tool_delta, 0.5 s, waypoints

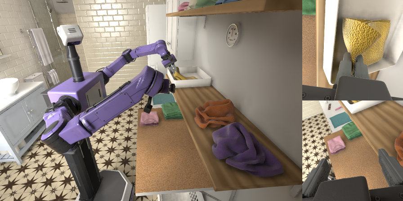R 34 271 609, 22 50 84, 97 0 -25, 94. L 167 354 1091, 52 85 3, 85 -52 5, 10. Base. Camera 1647, -2 47 88, 100 3 0

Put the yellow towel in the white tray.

R500501500 L500500523521500500498 B500500500
